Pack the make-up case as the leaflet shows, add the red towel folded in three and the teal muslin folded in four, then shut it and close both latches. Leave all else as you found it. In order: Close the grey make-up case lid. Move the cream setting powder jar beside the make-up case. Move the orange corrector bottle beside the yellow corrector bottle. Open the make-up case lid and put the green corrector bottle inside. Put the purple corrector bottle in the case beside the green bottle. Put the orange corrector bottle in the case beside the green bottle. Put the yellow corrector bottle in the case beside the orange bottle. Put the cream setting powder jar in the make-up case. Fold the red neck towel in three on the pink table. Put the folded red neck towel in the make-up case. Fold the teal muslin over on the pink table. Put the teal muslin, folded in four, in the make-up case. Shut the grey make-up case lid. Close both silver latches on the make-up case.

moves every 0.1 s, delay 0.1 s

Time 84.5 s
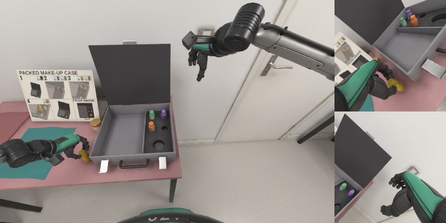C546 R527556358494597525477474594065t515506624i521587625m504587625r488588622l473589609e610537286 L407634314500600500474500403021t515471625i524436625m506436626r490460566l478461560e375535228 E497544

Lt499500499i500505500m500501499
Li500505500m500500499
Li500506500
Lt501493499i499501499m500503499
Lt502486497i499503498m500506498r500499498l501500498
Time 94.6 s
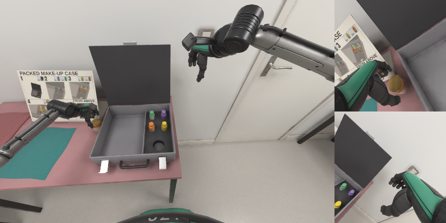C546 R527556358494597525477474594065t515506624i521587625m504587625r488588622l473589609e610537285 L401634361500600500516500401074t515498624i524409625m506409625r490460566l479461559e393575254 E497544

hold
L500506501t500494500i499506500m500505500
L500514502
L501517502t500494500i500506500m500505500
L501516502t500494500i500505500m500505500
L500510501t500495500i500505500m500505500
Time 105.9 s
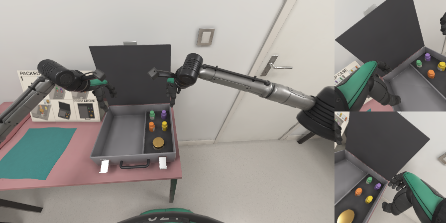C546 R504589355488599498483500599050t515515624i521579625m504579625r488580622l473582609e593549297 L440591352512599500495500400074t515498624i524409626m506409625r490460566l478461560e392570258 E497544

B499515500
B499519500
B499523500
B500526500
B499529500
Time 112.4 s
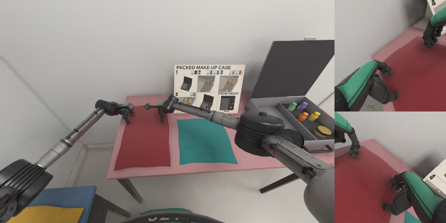C546 R491644377488599497482501598050t515515624i521579625m504579625r488580622l473582609e562569298 L447645374513599499496499400050t515486624i524421626m506421626r490460566l479461560e415584269 E497544

R500514499 L500514500
R501507500
hold
hold
Rt500503500i500497500m500498501r500497500l500497500 Lt500497500i500503499m500502500
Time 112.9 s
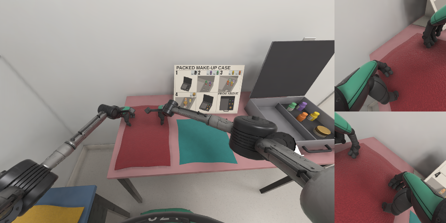C546 R491647378488599499482499598050t515514624i521579625m504579624r488580622l473582609e558571298 L446650375512599500497501400050t515486624i524421626m506421625r490460566l479461560e418585270 E497544

Rt500505500i500495500m500496501r500495500l500495500 L500505500t500495500i500505499m500504500
Rr500495500l500495500 Li500505500
R501505499t500505500i500495500m500496501r500495500l500495500 Lt500495500i500504500m500504500
Ri500495500m500496501r500495500l500495500 Li500504500m500504500
Rt500504500i500495500m500496501r500495500l500495500 Lt500496500i500505500m500504501
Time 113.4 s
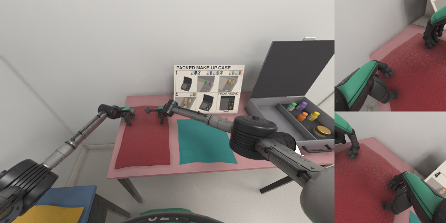C546 R491647378488599499482499598041t516518624i521574625m504575625r488574622l473576609e558571298 L447650375512599500497501400042t515482624i524426625m506425624r490460566l479461560e418585270 E497544

Rt499504500i500495500m500496500r500495500l500495500 Lt500496500
Rt499504500i500495500m500496500r500495500l500495500 Li500504500m500504501
R501504499t500505500i500495500m500496501r500495500l500495500 L499505499t500496500i500505500m500504500
Rt500505500i500495500r500495500l500495500 Lt499496500i500505500m500504500
R501505499t500505500i500494500m500497501r500495500l500495500 Lt499496500i500505500m500504500
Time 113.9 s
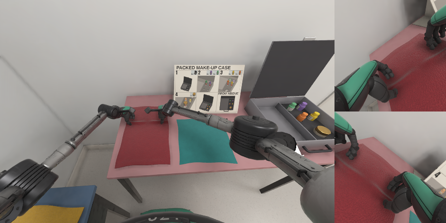C546 R491647378488599499482499598030t515523625i521567626m504569625r488567622l472568609e558571297 L447650375512599500496501400033t516479624i524433625m507430625r490460566l479461560e418585270 E497544

Rt500505500i500494500m500496501r500495500l500495500 Lt499495500i500505500m500504501
Rt500505500i500494500m500496501r500495500l500495500 Li500505500m500504501
Rt500506500i500494500m500496501r500495500l500495500 Lt500495500i500505500m500504501
R501505500t500506500i500494500m499496501r500494500l500495500 Lt500495500i500506500m499504500
Rt499507499i500493499m499496500r500494500l500495500 Lt500495500i500506500m499505500
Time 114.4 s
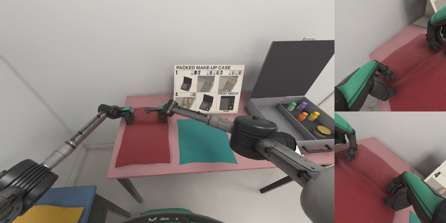C546 R491647378488599499482499598017t516528625i521559626m505562625r488560622l472560609e558571297 L447649375512599500496501400022t515475624i524440626m507436625r490460566l479461560e418585270 E497544

Rt499507499i500492499m500496500r500494500l500495500 Lt500495500i499506500
R501505499t500507499i500493499m500496500r500494500l500495500 Lt500494500i499506500m500504501
Rt500503499i500493499r500494499l500495500 Lt500494500i500507500m500504501
Rt500502499i500498499m500496500r500494499l500495500 Lt500493499i500507498m500504500
Rr500495499l501496500 Lt500492499i500506498m500505500
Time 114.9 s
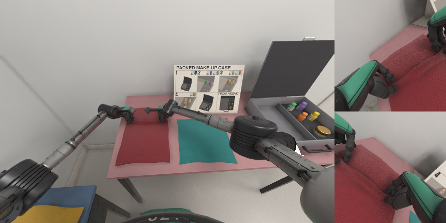C546 R491647378488599499482499598009t516530625i521553626m504557625r488551622l472552609e558571297 L447649375512599500496501400010t515470625i524448626m506442625r490460566l479461560e418585270 E497544

Rm500496500 Lt500492499m500505500
Rm500497501 Lt500497499m500505500
Rm500497501 L498505499t500490498i499504499m500503499
Rt499505500m500501501r500501500l500501500 Lt501478493i497509497m499508496r500500497l500499498
Rt500516496i499493498m500499499r500501500 Lt503467487i495514494m499512493l501500497
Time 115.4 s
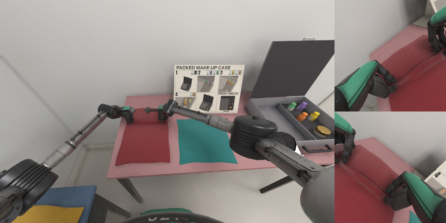C546 R491647378488599499482499598008t516529625i521553625m504552625r488548621l473549609e558571297 L447649375512599500496501400005t515469625i525452625m507445625r490460566l479461560e418585270 E497544

Rt501528491i499487495m500496498r500499500 Lt504465485i493515493m499513493r500500497l501500497
Rt503535485i498483493m500492497l500499500 Li494516492r500500497l501499497
R501504500t502533485i499483492 Lm498509495r500500497l501500497
Rt502533485m501492497 Lr500500497l500500498
Rt502534485i495485493m501492496 Lm497510495r500500497l500500498
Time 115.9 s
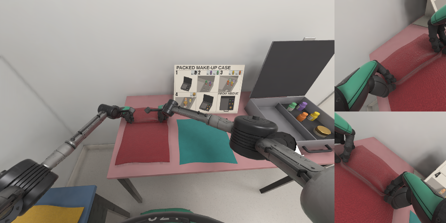C546 R491647378488599499482499598002t516534625i522550625m504552624r488547622l473549609e558571297 L447650375513599500497500400000t515465625i524450626m507450623r490460561l479460555e418585270 E497544

Ri499483492 Ll500500498
Ri500482492 Lr500499497l500499498
Rm500492497 Ll500499498
Lt504467485
R501502498 L499502497r499499499l500499499
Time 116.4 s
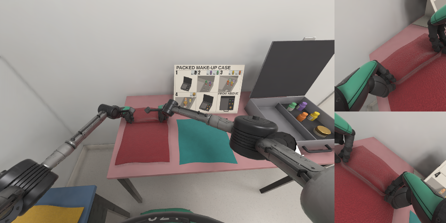C546 R491647378488599499482499598002t516534625i522550625m504551625r488547622l473549609e558571297 L447650375512599500496500400000t515465625i524450626m503451623r490459557l478459552e418585270 E497544

R501490487501500500500t503534485i497482492m501491496 L500490486502500500500l500499499
R502476475503500500500 L501476474503500500500r500499499
R502466468504500500500t503535485 L503466468504500500500r500499499
R502464466504500501500t503535484i497481491m501491496 L503465466505500500500
R502466467504500501500 L503466466504500500500r500499499
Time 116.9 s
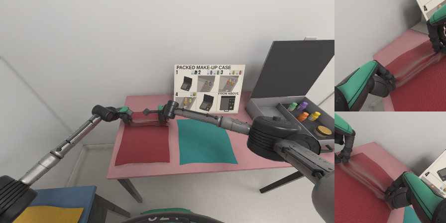C546 R491637367488599503482495598002t516534625i521550626m504551625r488547621l473549609e570571296 L448640364512599505497505400000t514465624i524450626m503450623r490458556l478458551e410587260 E497544

R502468468503500501500e526493496 L503468467504500500500
R501471467504500501500t503536484m502490496e523494496 L503471466504500500500
R501475465505500501500e521497493 L503476464505500500500
R502488462506500501500m501490495e518505489 L503489462506500500500
R502502460508500501500i496480491e515510486 L502503461508500499500
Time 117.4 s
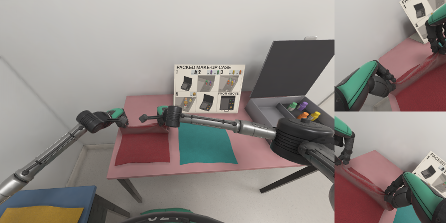C546 R492622350485598512483485597001t517534625i523550626m506550626r488547621l473549609e584569293 L449625346512598515497515401000t514465624i524450626m503450623r490457556l478458551e398584244 E497544

R502516461509500501500 L502516462509500499500
R502520464509500501500 L503521465509500500500
R503524465508500501500 L503524466509500500500
R503524466508500502500 L502524467509500499500
R502524466509499502500e503516482 L502524467508500499500
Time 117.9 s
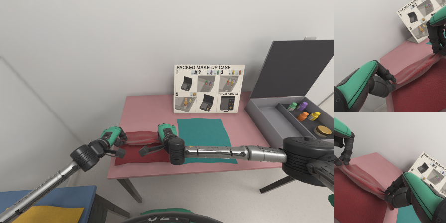C546 R494631331484595527483470594001t516534625i522550626m504550626r488547621l473549609e590577284 L451634328513594531498531405000t514465624i524450626m503450623r490457556l478458551e395584223 E497544

R502522467508499501500e501514484 L502523467508500500500
R502518471506500501500e500512486 L501520472506500501500
R501514478 L501516478
R500508488 L500508488501500500500
R500503496500500500500 L500503496
